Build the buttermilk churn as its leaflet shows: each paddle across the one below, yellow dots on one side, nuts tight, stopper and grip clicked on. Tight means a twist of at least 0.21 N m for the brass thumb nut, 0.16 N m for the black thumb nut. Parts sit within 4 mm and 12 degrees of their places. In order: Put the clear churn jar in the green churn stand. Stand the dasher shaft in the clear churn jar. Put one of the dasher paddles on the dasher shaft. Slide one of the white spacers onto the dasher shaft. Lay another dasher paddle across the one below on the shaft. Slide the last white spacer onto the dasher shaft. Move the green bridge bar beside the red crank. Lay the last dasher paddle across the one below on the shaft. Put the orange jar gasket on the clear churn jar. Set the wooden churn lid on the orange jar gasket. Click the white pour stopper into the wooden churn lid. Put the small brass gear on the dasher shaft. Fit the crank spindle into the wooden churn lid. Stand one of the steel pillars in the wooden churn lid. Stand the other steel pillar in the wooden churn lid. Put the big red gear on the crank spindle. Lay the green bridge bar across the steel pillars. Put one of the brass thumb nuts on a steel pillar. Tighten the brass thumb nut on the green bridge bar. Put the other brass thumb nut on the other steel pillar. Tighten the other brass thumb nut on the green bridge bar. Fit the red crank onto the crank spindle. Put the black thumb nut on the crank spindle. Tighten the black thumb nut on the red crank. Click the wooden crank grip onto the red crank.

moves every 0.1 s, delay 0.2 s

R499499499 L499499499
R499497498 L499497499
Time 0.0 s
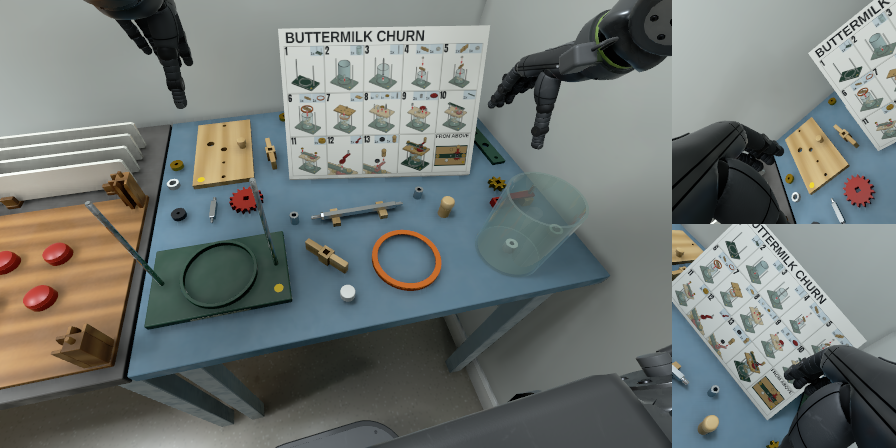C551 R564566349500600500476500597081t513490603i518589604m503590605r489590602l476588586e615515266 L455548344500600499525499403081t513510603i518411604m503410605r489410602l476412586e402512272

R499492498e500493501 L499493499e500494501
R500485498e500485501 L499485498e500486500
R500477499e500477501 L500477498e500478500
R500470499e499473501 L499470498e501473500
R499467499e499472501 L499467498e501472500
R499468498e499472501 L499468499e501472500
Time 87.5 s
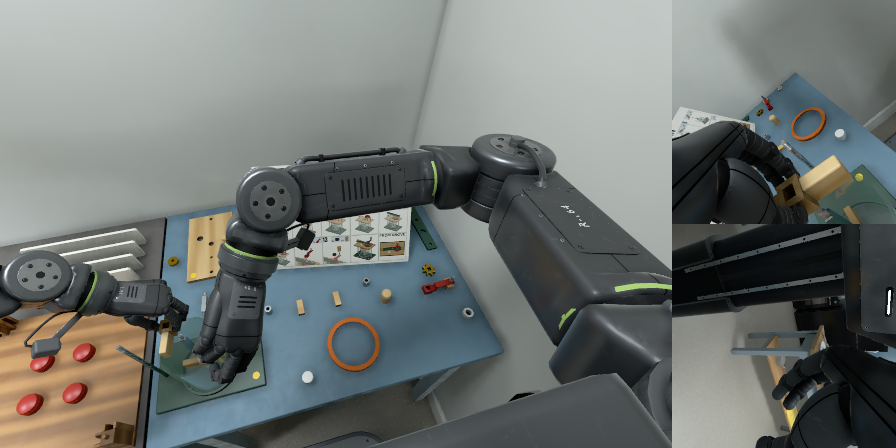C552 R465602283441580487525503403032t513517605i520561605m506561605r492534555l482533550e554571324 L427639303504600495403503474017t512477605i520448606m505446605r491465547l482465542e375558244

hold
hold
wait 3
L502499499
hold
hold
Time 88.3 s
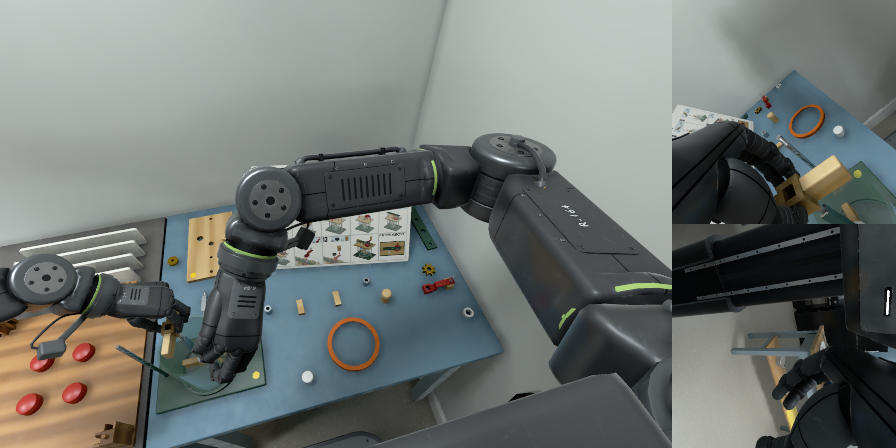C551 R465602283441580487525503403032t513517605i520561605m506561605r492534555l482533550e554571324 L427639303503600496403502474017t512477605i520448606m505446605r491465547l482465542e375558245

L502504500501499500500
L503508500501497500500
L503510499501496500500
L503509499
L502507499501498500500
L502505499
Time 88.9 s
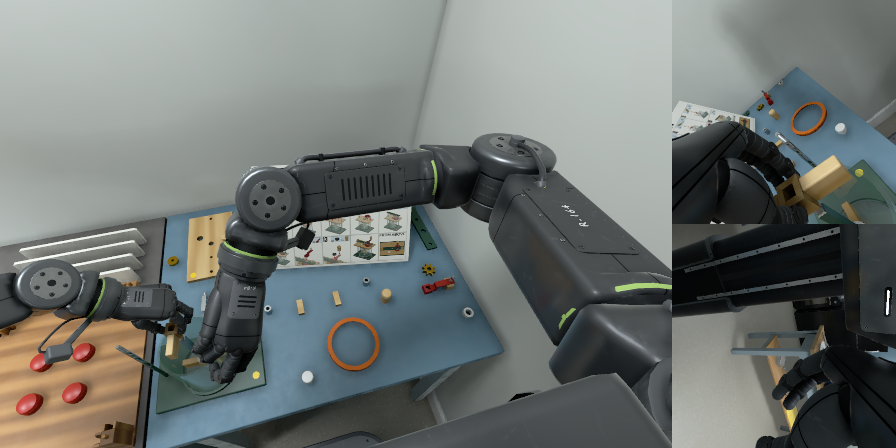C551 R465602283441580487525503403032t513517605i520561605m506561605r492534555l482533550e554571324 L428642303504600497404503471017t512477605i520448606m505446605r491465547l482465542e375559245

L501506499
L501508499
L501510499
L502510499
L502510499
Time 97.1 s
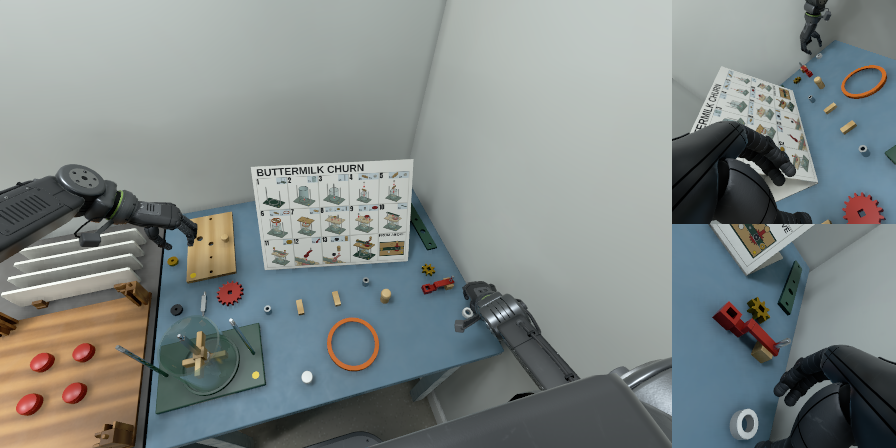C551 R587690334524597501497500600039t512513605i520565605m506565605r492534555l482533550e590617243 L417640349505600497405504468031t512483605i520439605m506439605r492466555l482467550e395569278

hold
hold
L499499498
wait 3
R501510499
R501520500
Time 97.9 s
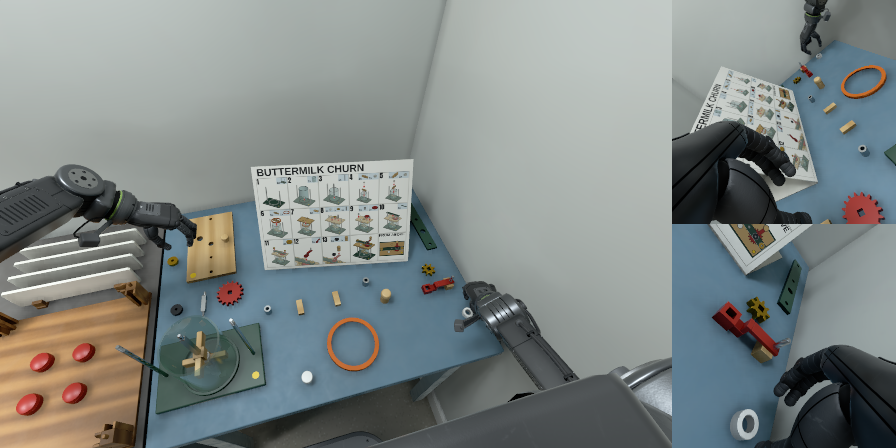C551 R587690334524597501498500600039t512513605i520565605m506565605r492534555l482533550e590617243 L416640349505600497405504468031t512483605i520439605m506439605r492466555l482467550e395569277

R500527500
R500526500t500505500i500497500m500498500
R500518499t500507500i500495500m500496500
Rm500496500
Rt500506499i500495500m500496500
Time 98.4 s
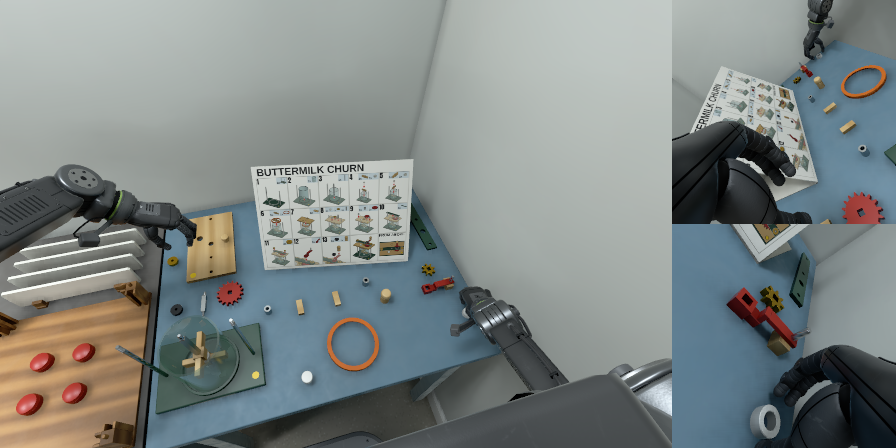C551 R587700335524597501498500600034t512517605i520563605m506563605r492534555l482533550e586620246 L416640349505600497405504468031t512483605i520439605m506439605r492466555l482467550e395569277

Rt500505499i500495500m500496500
Rt500504500m500496500
Ri500495500m500496500
Rt500503500i500494500m500496500
Rt500499500m500501500
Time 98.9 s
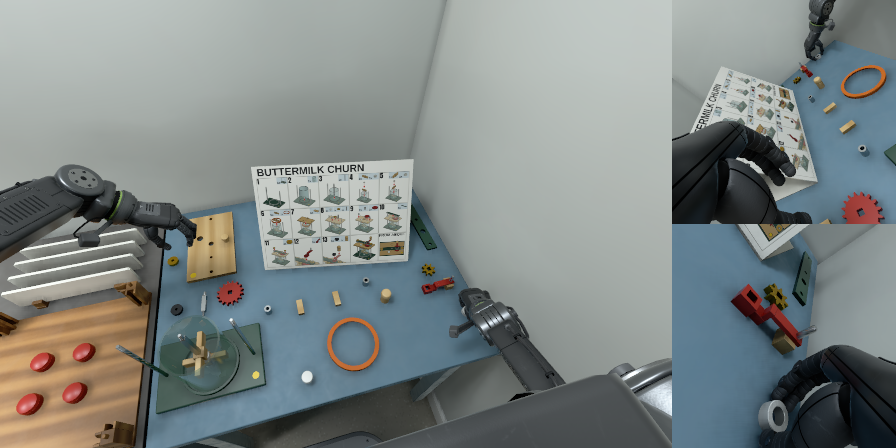C551 R587700335524597501498499600023t513523605i520559606m506558605r492534555l482533550e586620247 L416640349505600497405504468031t512483605i520439605m506439605r492466555l482467550e395569278

Ri500493500m500501500
Ri500493499
Rt500503499i500497499m500498500
Rt501509498i499496498m500496499r500500499l501500499
R500496498t501513497i499495498m499494498r500500497l501500498
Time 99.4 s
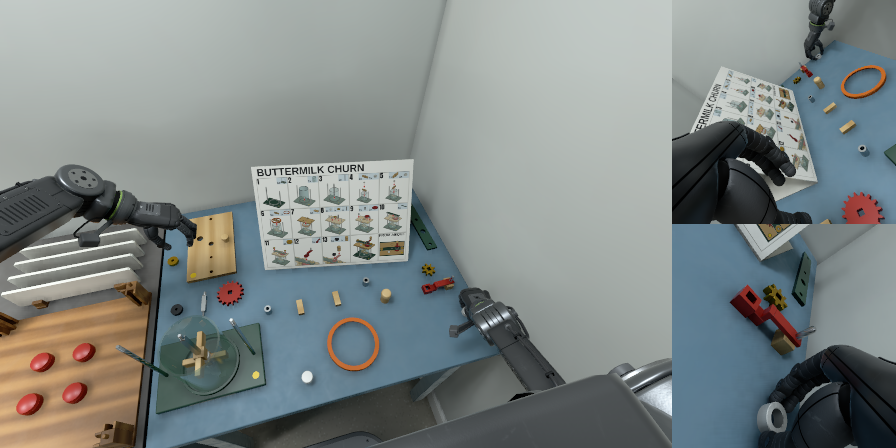C551 R587700335524597502498499600022t512521605i520555606m506558605r492534555l482533550e586620247 L416640349505600497405504468031t512483605i520439605m506439605r492466555l482467550e395569278

R500490498t501511497
R501480499i499493499l501500498
R501475499t501509498r500500498l501500498
R500480499i499493498r500500498
Rr500500498l500500498
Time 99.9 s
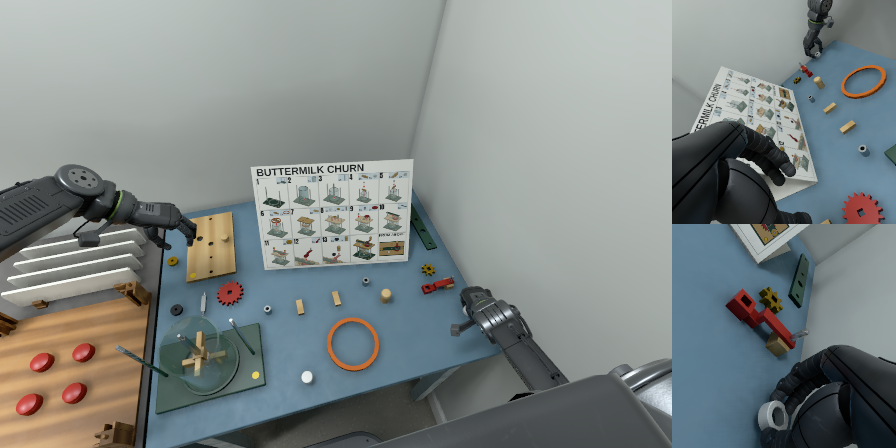C551 R587695335524597501498500600019t512524604i520556606m505556605r492534552l483533547e588619244 L416640349505600497405504468031t512483605i520439605m506439605r492466555l482467550e395568277

R500496499
Rt501510497m500497499r500500498l500500498
hold
hold
R481492488500492500500i499494499r499501498l500501499 L501483498
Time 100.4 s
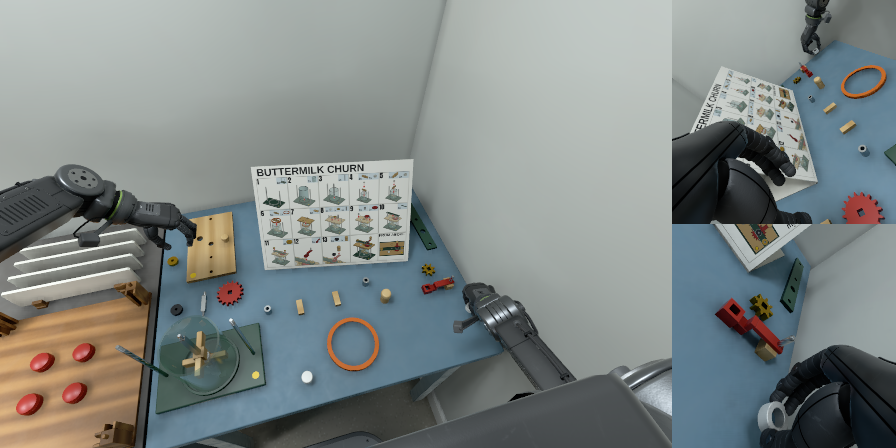C551 R587692335524597501498500600019t512524604i520555605m505555604r492534550l483533545e589618244 L416640349505600497405504468031t512483605i520439605m506439605r492466555l482467550e395569277

R462484477500484500500 L501466498e490479495
R446478468500478500500 L501454498e488471494
R441476464500477500500 L501454498
R439476464500476500500 L501461498500500500500
R439477465500476500500r500501499l500501499 L500470499
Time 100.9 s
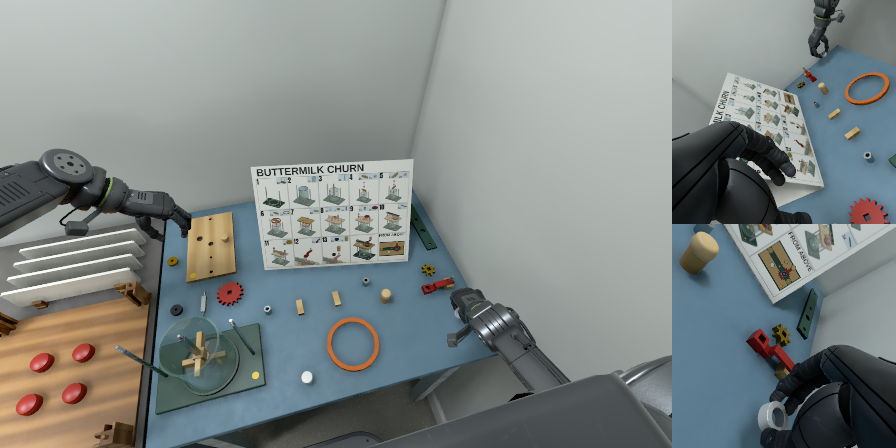C551 R575687328524597505481500598019t512524604i520556606m505556604r491534548l482534544e591616238 L417630348505600497405504468031t512483605i520439605m506439605r492466555l482467550e392563276

R440477466500476501500 L500482499
R440477466500476501500
R440476467500476501500 L501497499
R438476469500476501500
R437475472499476501500
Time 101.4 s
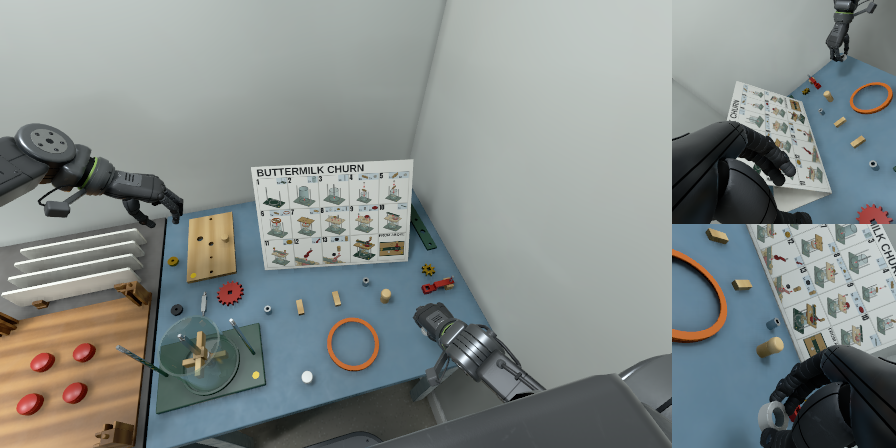C551 R548677313521597514446500584019t512524604i520556606m505556604r492535547l482535543e595612231 L417621349505600497405503468031t512483605i520439605m506439605r492466555l482467550e390557274

R436475476499475501500
R435475480500475501500
R435475482500475501500
R434475483500475501500
R434475484500474501500
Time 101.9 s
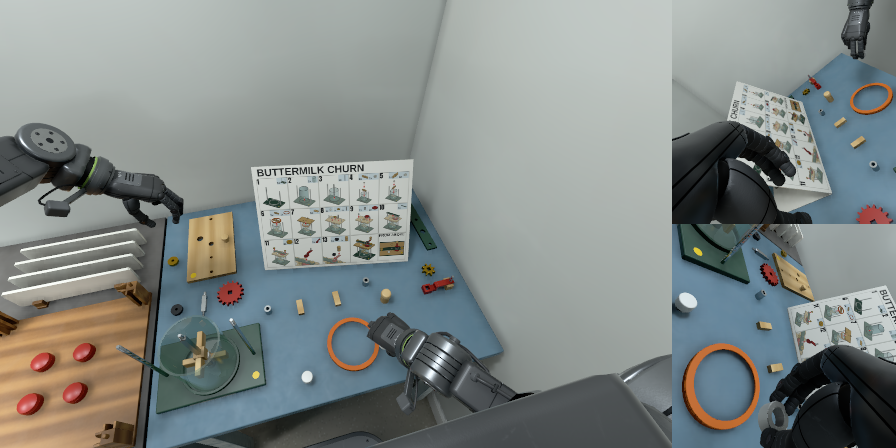C551 R521667304515597520421500561019t512524604i520556606m505556604r492535547l482535543e592615237 L417621349505600497405504468031t512483605i520439605m506439605r492466555l482467550e390557275

R433475486500474500500
R433474487500474501500
R433474489500475501500
R433474492500475501500
R433475496499475500500
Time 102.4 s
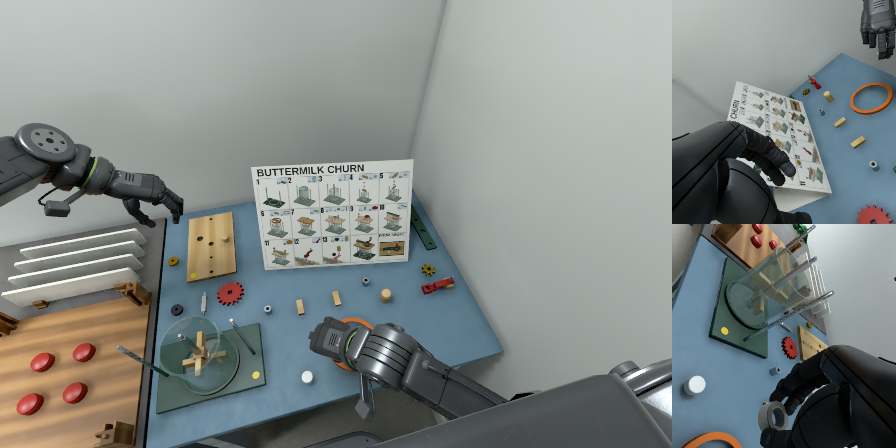C551 R496658299508597524405500532019t512524604i520556606m505556604r492535547l482535543e582622248 L417621349505600497405504468031t512483605i520439605m506439605r492466555l482467550e390557274

R432475499499475500500
R432474502500475501500e442500554
R432474504500476501500e445489565
R433474506500476501500e448476575
R433475507500476501500e448464578
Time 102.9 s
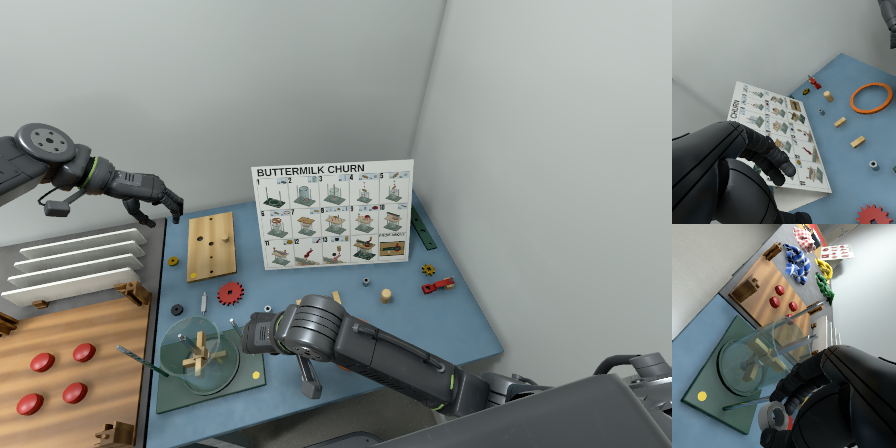C551 R467648298500597525400500497019t512524604i520556606m505556605r492535547l482535543e561626266 L417620349505600497405504468031t512483605i520439605m506439605r492466555l482467550e390557274

R434475508500476501500e447454574
R435476508499476501500e444452559
R440481507499478501500e445455542
R448489505499481501500e451459528
R466503503500487501500e468470518
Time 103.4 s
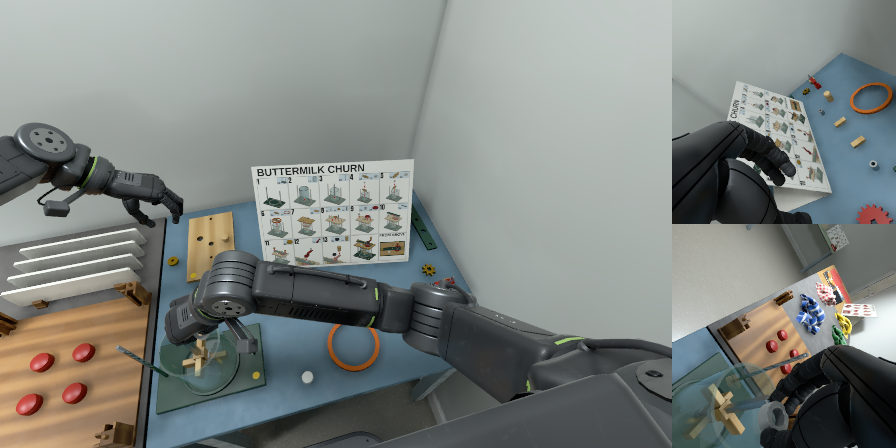C552 R437637301491597523408500461019t512524604i520556606m505556605r492535547l482535543e534609298 L417620348505600497405504468031t512483605i520439605m506439605r492466555l482467550e390557274

R483515502t500509498i499493498m501497499r500501500e484481511
R495516501e496492506
R500510500
hold
hold
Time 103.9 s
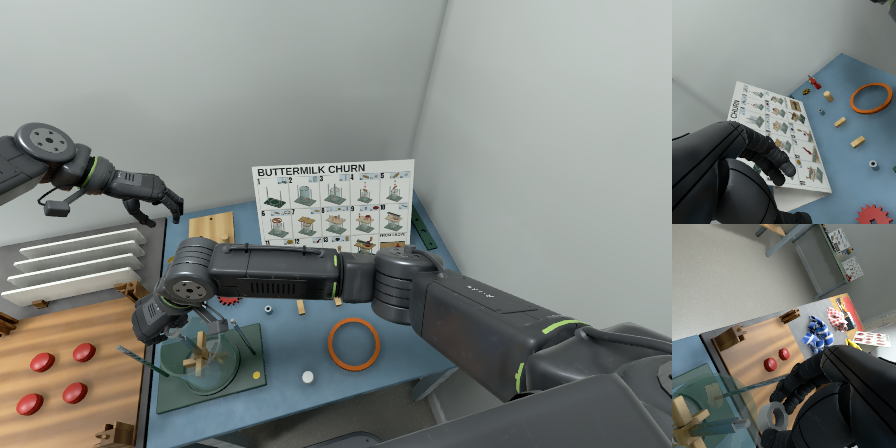C551 R427641302488597522413500451019t511524604i520555606m506556605r492536547l482535543e526601303 L417620348505600497405504468031t512483605i520439605m506439605r492466555l482467550e390557274

hold
R502504499498500502500
R503509500497500503500e504500501
R504512500496500503500e505499503
R504510500497500503500e504497504
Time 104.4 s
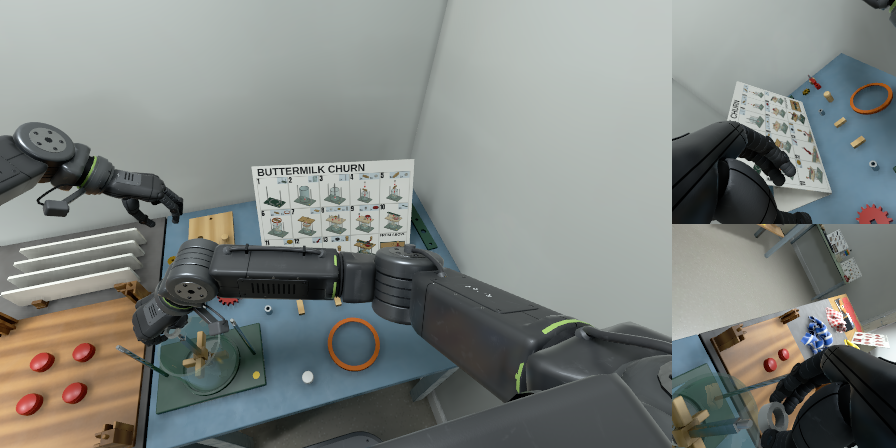C551 R428643302486597520413498451019t511524604i520555606m506556605r492536547l482535543e527602303 L417620348505600497405504468031t512483605i520439605m506439605r492466555l482467550e391557274

R503508499
R502506499t502510497i499494498
R501507499
R501508499
R501510499
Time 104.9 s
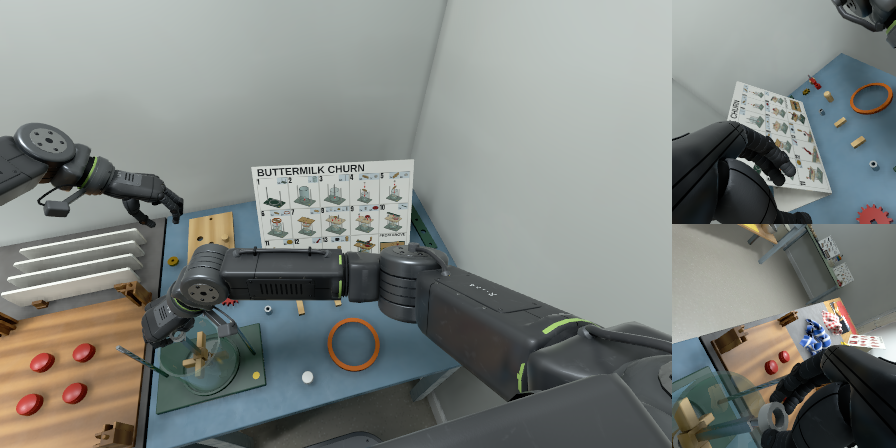C552 R428647302484597517413494451019t512524604i520555605m506556605r492536547l482535543e528601304 L417620348505600497405504468031t512483605i520439605m506439605r492466555l482467550e390557274

R502510499500500500500
R502511499
R502510499e498498501
hold
R501503499
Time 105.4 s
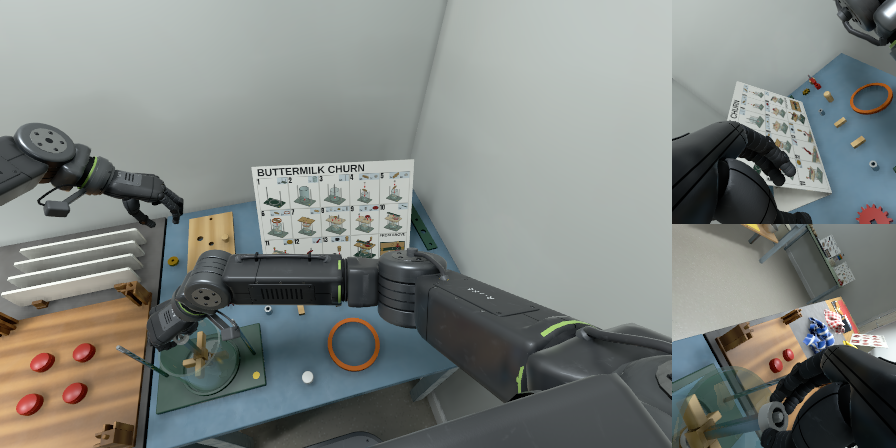C552 R428651302484597517413494451019t512524604i520555605m506556605r492536547l482535543e528603303 L417620348505600497405504468031t512483605i520439605m506439605r492466555l482467550e390557274

R501500499
hold
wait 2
R501506499501500500500e498497502
R500513499503500501500t503510498e496496503
R500516499e496497501
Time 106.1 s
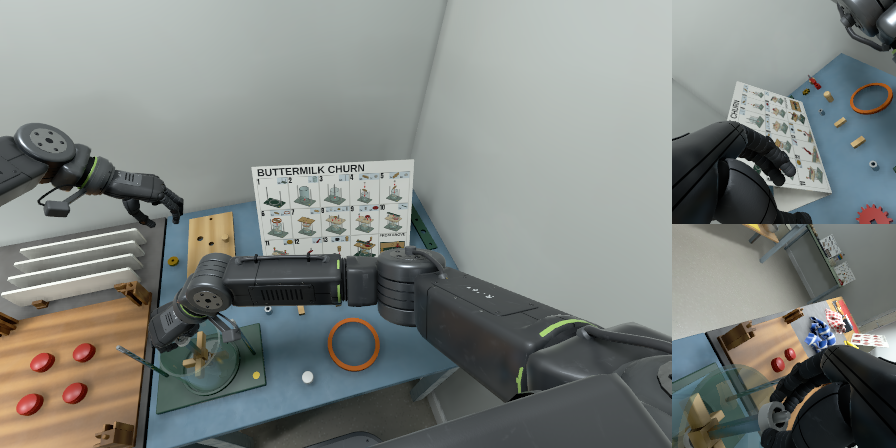C551 R428652302484597517413494451019t512524604i520555605m506556605r492536547l482535543e528602303 L417620348505600497405504468031t512483605i520439605m506439605r492466555l482467550e390557274

R501513499t502507498i499495499m500498499
R501508499t500503500i500498500m500499500
R502503499500501500500t499500500i500501500m500501500
Rt499499500m500501500
R502499499500500500500t499498500i500502500m500502500
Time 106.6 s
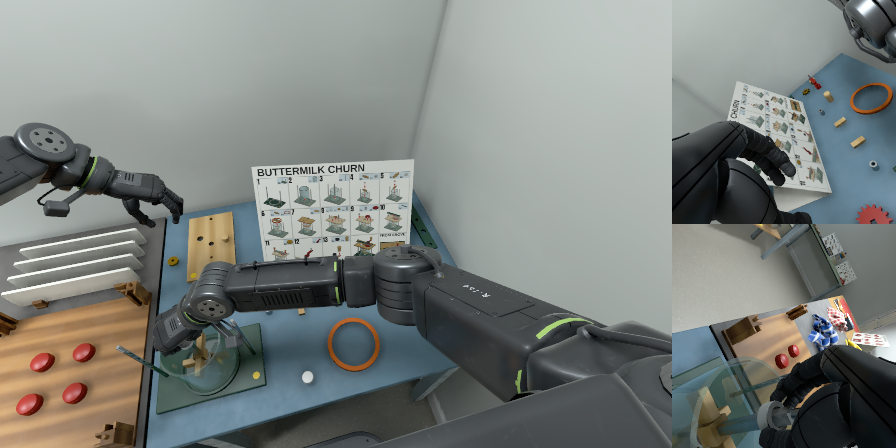C552 R428658302483597520413495451020t513523604i520556606m506556605r492536547l482535543e527601303 L417620348505600497405504468031t512483605i520439605m506439605r492466555l482467550e390557274

Rt499498500i500502500m500503500
R501500499t500495500i500506500m500506500r500499501l500500501
Rt500495500r500499504l501498502
Rr500499503l500499504
Rt501497500r500499506l500499503
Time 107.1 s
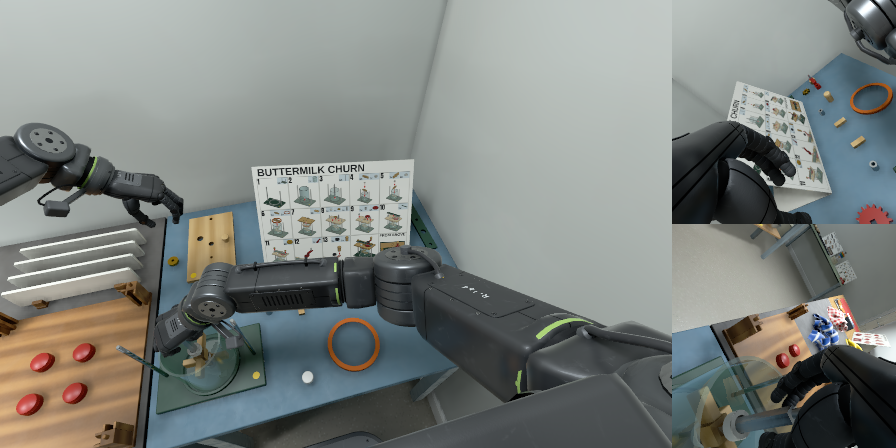C552 R428658302483597520413495451029t512519604i520561606m506561605r492535548l482535543e527601303 L417620348505600497405504468031t512483605i520439605m506439605r492466555l482467550e390557274

hold
Rr500499504l500500501
Rr500500502l500500501
Rl500500501
Rl500500501
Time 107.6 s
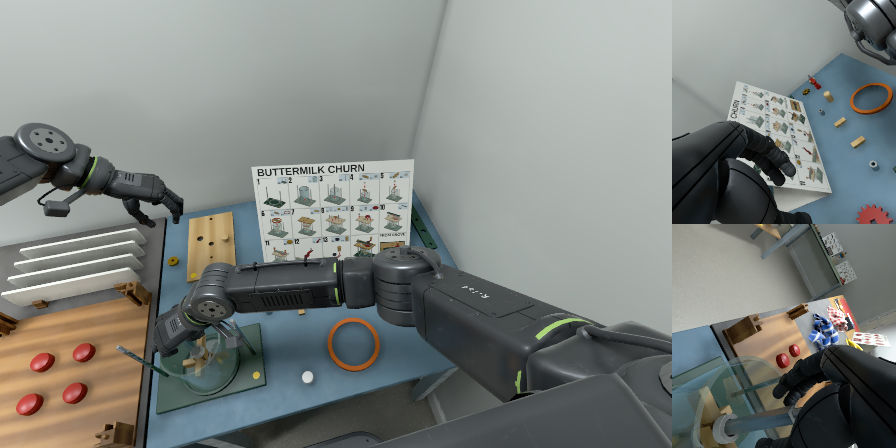C551 R428658302483597520413495451035t513516604i520563606m506563605r492534555l482533547e527602303 L417620348505600497405504468031t512483605i520439605m506439605r492466555l482467550e390557274

R502499499l500500501
Rl501500501
Rl501500502
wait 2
R502479499
R504461499
R513453497
R525462493
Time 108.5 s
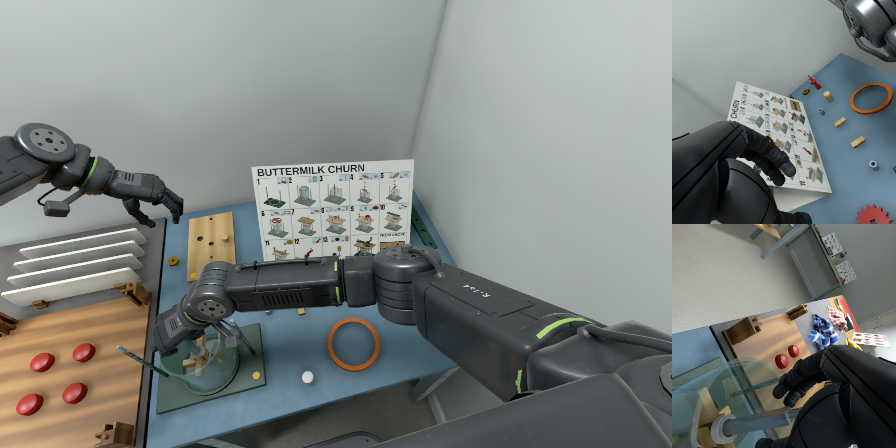C551 R428653302483597520413495451035t513515604i520563606m506563605r492534555l482533550e528600305 L417620348505600497405504468031t512483605i520439605m506439605r492466555l482467550e391557274

R541482488
R555500485500500500500
R564514483
R567519482
R567521481
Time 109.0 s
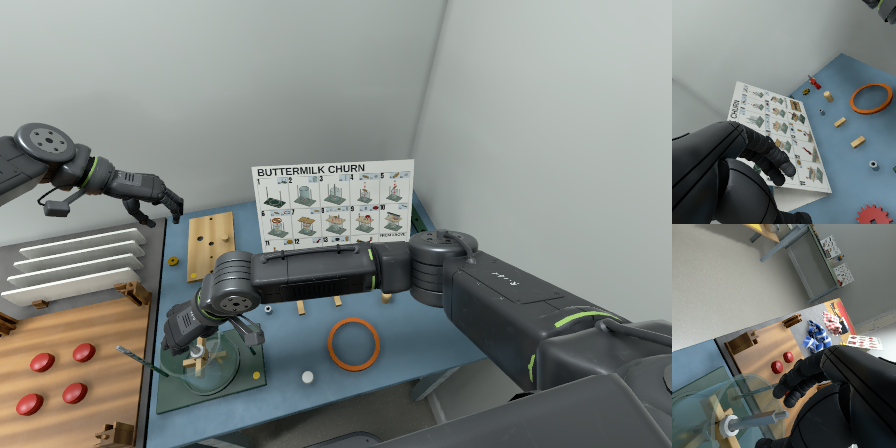C552 R441645299483596520413495451035t513515604i520563606m506563605r492534555l482533550e540599309 L417620348505600497405504468031t512483605i520439605m506439605r492466555l482467550e391557274

R567521481
R566521481
R564520481
R556517484
R545513487
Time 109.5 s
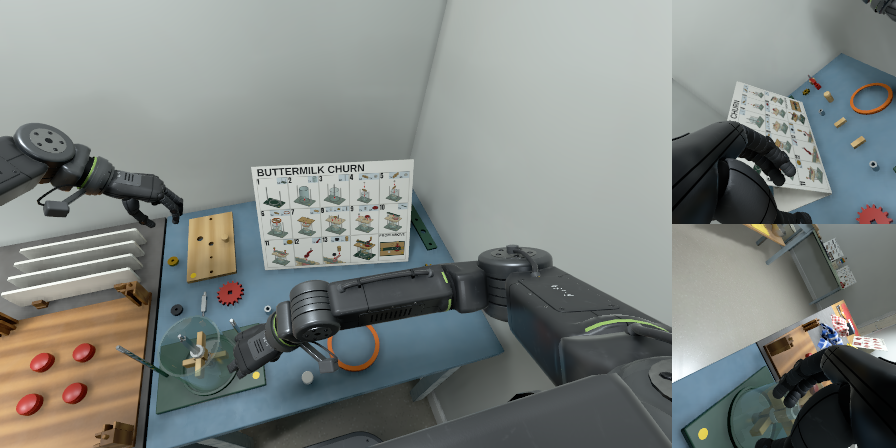C551 R471654291483596520413495451035t513515604i520563606m506563605r492534555l482533550e571603303 L417620348505600497405504468031t512483605i520439605m506439605r492466555l482467550e390557274

R528508491
R514504495
hold
hold
hold
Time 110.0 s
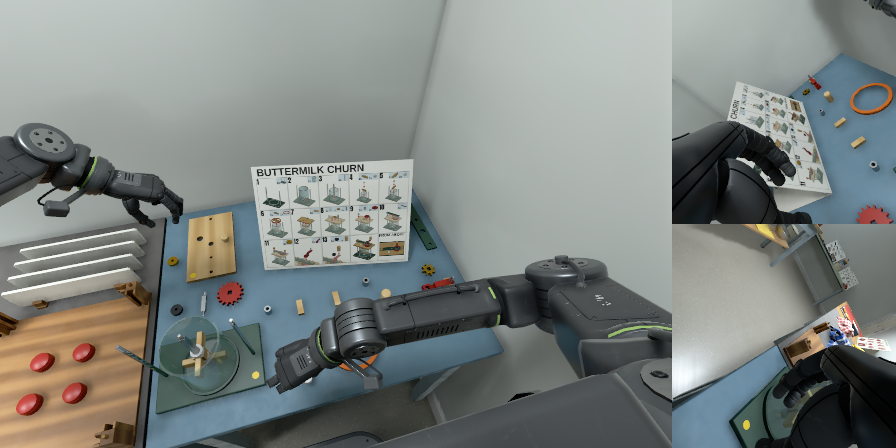C551 R482658288483596520413495451035t513515604i520563606m506563605r492534555l482533550e581602299 L417620348505600497405504468031t512483605i520439605m506439605r492466555l482467550e390557274

hold
B502500500
B509500500
B519500500
B529500500
B537500500
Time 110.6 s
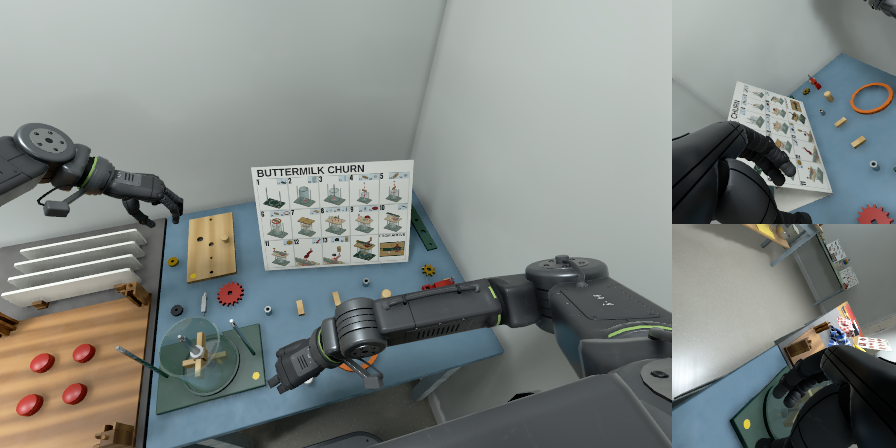C551 R482657288483596520413495451035t513515604i520563606m506563605r492534555l482533550e580602302 L417620349505600497405504468031t512483605i520439605m506439605r492466555l482467550e390557277

B544500500
B549500500
B552501500
B553501500
B552500500
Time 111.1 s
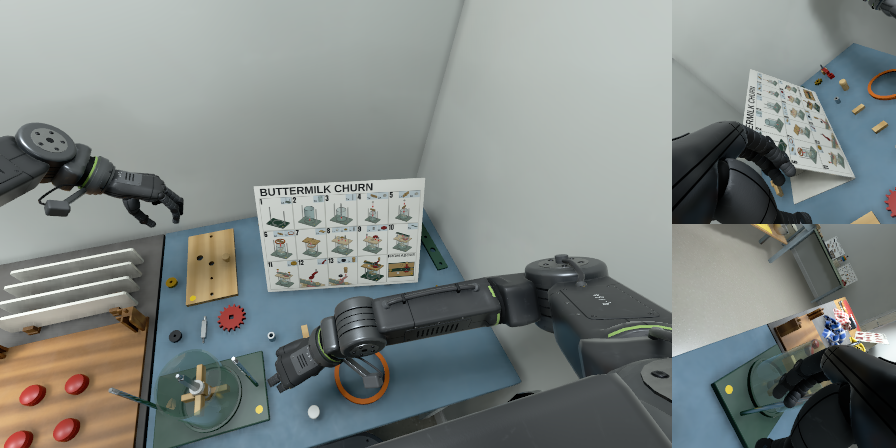C551 R482658288483597520413495451035t513515604i520563606m506563605r492534555l482533550e580602302 L417621349505600497405504468031t512483605i520439605m506439605r492466555l482467550e390557277

B549500500
B544500500
B537500500
B529500500
B519500500
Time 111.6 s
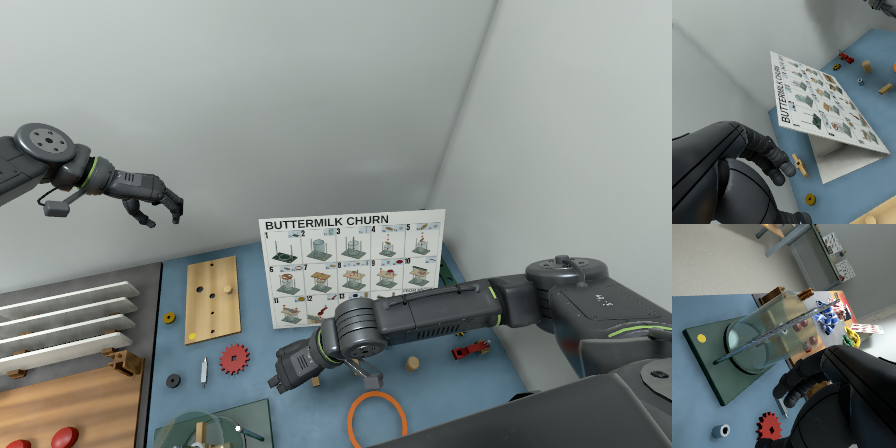C552 R483658287483597520413495451035t513515604i520563606m506563605r492534555l482533550e581602299 L417621348505600497405504468031t512483605i520439605m506439605r492466555l482467550e390557274

hold
hold
hold
L525501500497490501500t500501500i500498500m500498500 B500500500
L548506507493480501500
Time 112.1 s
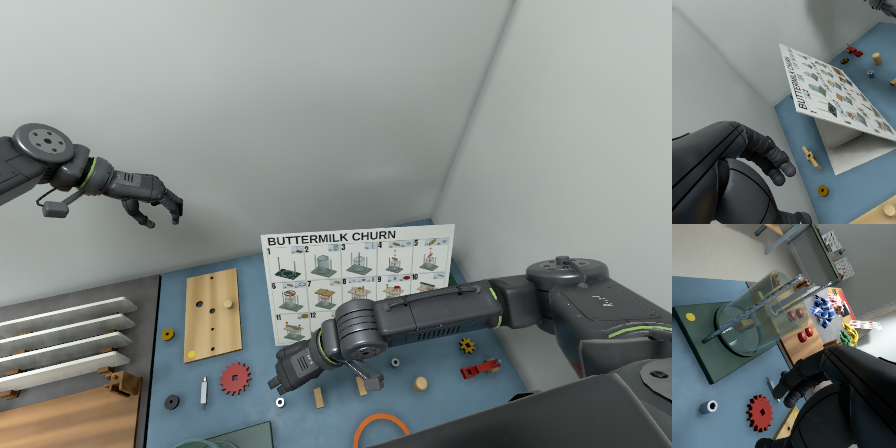C552 R483658287483597520413495451035t513515604i520563606m506563605r492534555l482533550e582602298 L417620347505600497405504468031t512483605i520439605m506439605r492466555l482467550e390556272

L568508510489473501500e514487516
L574507510489471501500e520482523
L576506506489470501500e528476527
L575506505490469501500e536474531
L574507505490469501500e544475533
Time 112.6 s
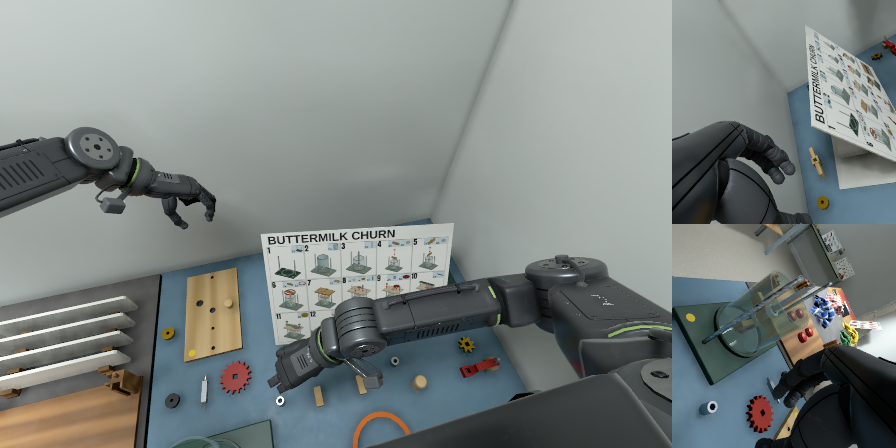C552 R482658287483597520413495451035t513515604i520563606m506563605r492534555l482533550e581602298 L438623350505599486419496441034t512484605i520437605m506437605r492466555l482467550e396551280

L573507506490470501500e550480533
L573507507489470501500e555488532
L573507507489470501500e557496529
L573507507490469501500e560504527
L573507506490469501500e559512522
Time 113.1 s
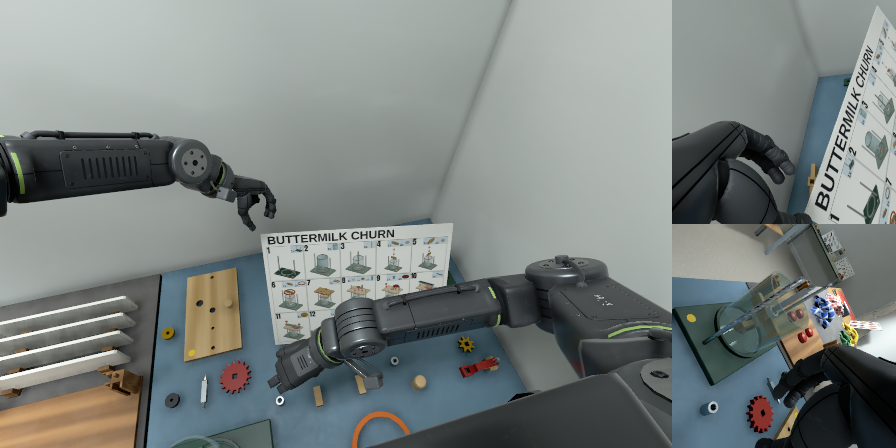C551 R482658288483597520413495451035t513515604i520563606m506563605r492534555l482533550e581602299 L466626353512596475448485416034t512484605i520437605m506437605r492466555l482467550e411544291

L573507506490470502500e560521518
L570507506490471501500e558529514
Re499499500 L562506505492474501500e553532509
L549505504493478501500e545530504
L530503501496486501500e528523501
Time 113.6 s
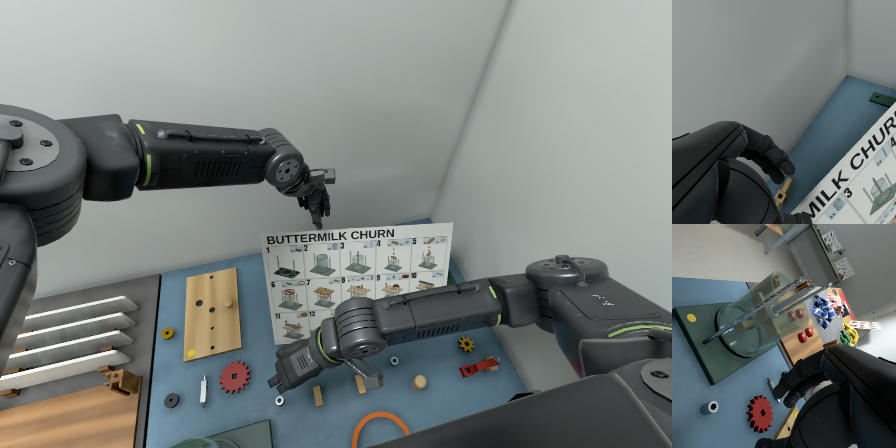C552 R482657288483597520413495451035t513515604i520563606m506563605r492534555l482533550e581602299 L496629356522592467487469406034t512484605i520437605m506437605r492466555l482467550e435548300

L514501500e514512499
hold
hold
hold
hold
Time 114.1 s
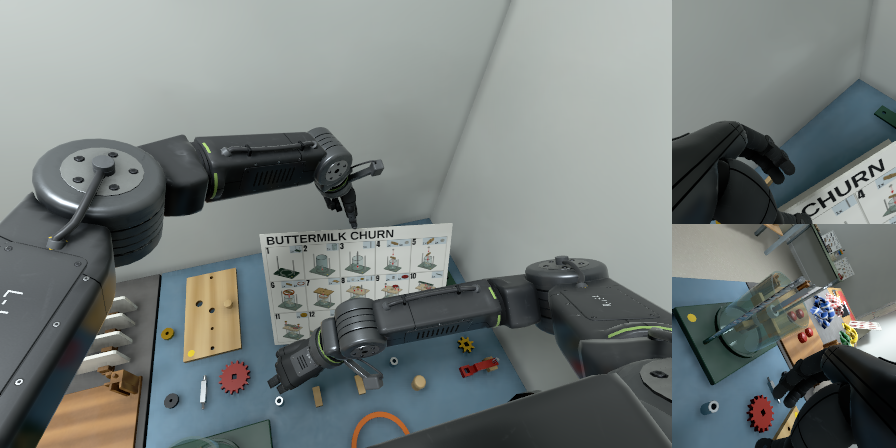C552 R482658288483597520413495451035t513515604i520563606m506563605r492534555l482533550e581602299 L509630357528590466506463407034t512484605i520437605m506437605r492466555l482467550e447556301

hold
hold
Le495514498
L499499498e491528496
Le492539495
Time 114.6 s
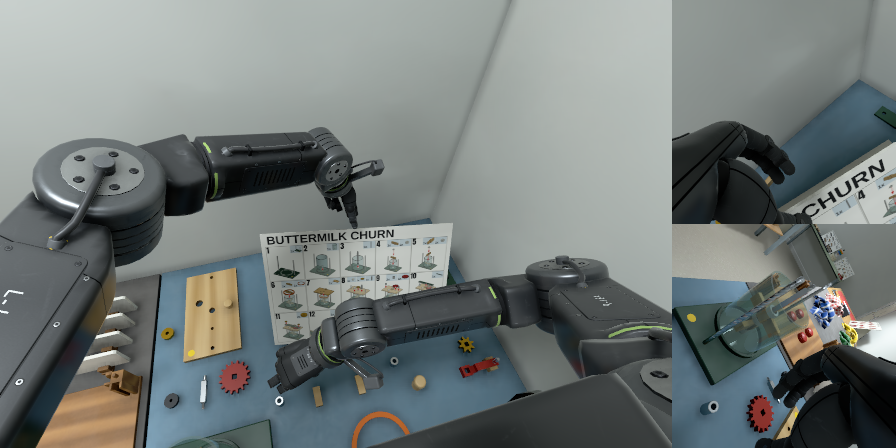C552 R482658288483597520413495451035t513515604i520563606m506563605r492534555l482533550e581602299 L510630357528590466506463407034t512484605i520437605m506437605r492466555l482467550e447557301

Le494542492
L499499499e499543490
Le503543488
Le509542487
Le513541484
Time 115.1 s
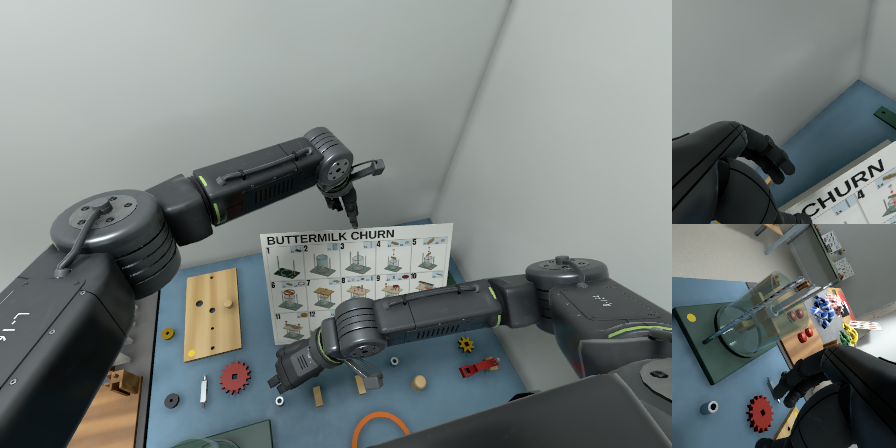C552 R482658287483597520413495451035t513515604i520563606m506563605r492534555l482533550e581602299 L510630357528590466506463407034t512484605i520437605m506437605r492466555l482467550e444573297

Le518538484
L499500499e522534483
L499500498e520525486
L499500498500499500500
hold
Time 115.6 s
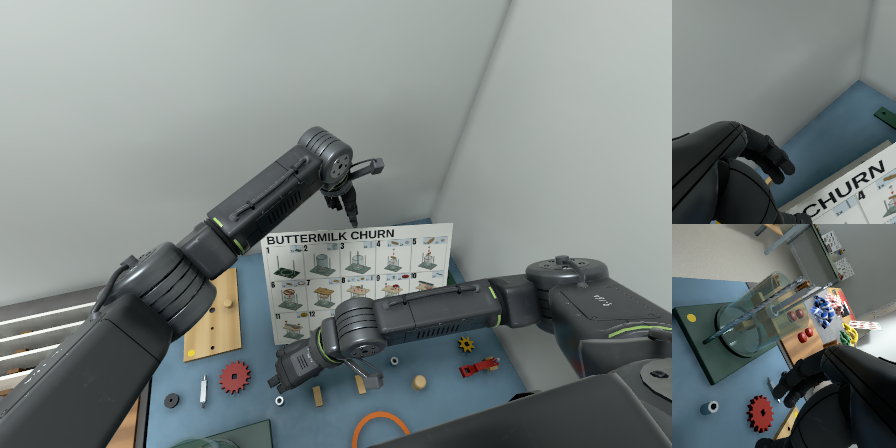C552 R482657288483597520413495451035t513515604i520563606m506563605r492534555l482533550e581602299 L509630357528590465506462408034t512484605i520437605m506437605r492466555l482467550e451588291

hold
hold
L502509497
L504519494e499502499
L506526491501501499500e495503499
L506525490t500496500i500503500m500503500e494502499
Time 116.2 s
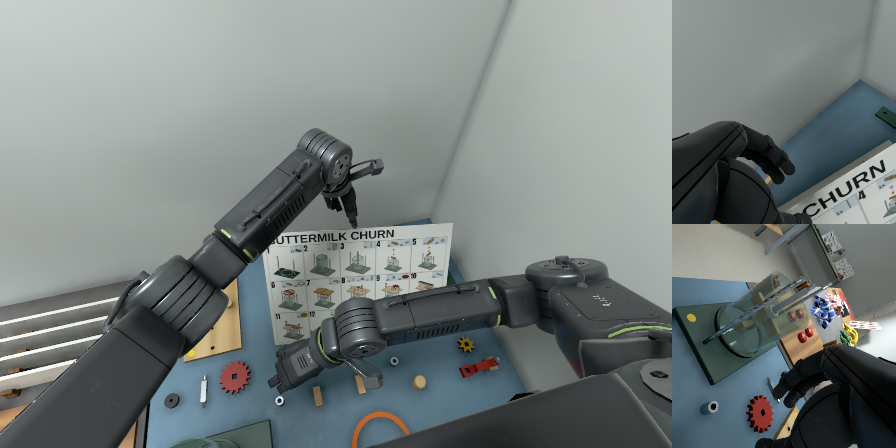C552 R482658288483597520413495451035t513515604i520563606m506563605r492534555l482533550e581602299 L510631357528590465507462408034t512484605i520437605m506437605r492466555l482467550e453590290

L504517492t500494500i500505500m500505500e495500500
Lt500494500i500505500m500505500e497498502
Lt500494500i500505500m500505500
Lt500495500i500505500m500505500e498495503
Lt500495500i500505500m500505500
